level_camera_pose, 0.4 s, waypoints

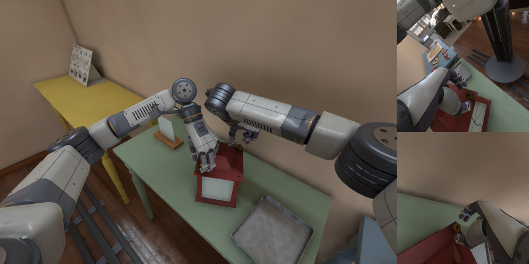R 152 412 461, 0 100 0, 92 0 40, 36, tips 14 21 124, 23 72 125, 6 72 125, -10 41 66, -21 39 60. L 4 411 360, 0 100 0, -56 0 83, 36, tips 15 -21 124, 23 -72 125, 6 -72 125, -10 -40 66, -22 -39 60. Base. Camera 1402, 0 62 78, 100 0 0
R538603365500600500592500540036t500500500i500500500m500500500r500500500l500500500 L501603340500600500444500583036t500500500i500500500m500500500r500500500l500500500 B500500500

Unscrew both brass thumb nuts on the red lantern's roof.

R538609365500600501591499541036i500501500 L501609340500600500444500583036
